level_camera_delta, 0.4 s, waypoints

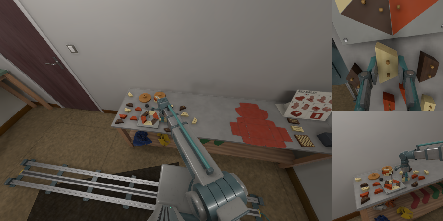R -26 850 542, 0 100 0, 23 0 97, 32. Base. Camera 899, 0 80 60, 100 0 0

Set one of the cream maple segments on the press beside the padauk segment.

R397465484500491500468
